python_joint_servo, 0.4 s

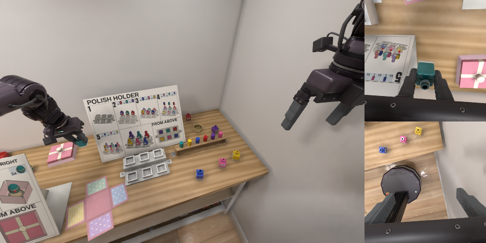R joints 10 142 12 116 -81 56 122, 351 -348 392, 0 0 -100, 0 -100 0, 110. L joints 106 49 -117 72 -67 15 -61, 609 358 139, 18 -9 -98, -6 99 -10, 29. Torso joints 712. Base. Camera 138 -11 629, 73 -11 -68, -14 -99 0
right.servo_j([0.169, 2.483, 0.207, 2.029, -1.413, 0.974, 2.132])
right.gripper.move(0.110)
left.servo_j([1.857, 0.857, -2.043, 1.261, -1.173, 0.262, -1.063])
left.gripper.move(0.029)
torso.move(0.712)
base.move(0.000, 0.000, 0.000)

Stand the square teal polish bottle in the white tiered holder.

right.servo_j([0.166, 2.482, 0.207, 2.028, -1.411, 0.971, 2.134])
left.servo_j([1.867, 0.942, -1.971, 1.547, -1.302, 0.202, -0.160])
left.gripper.move(0.000)
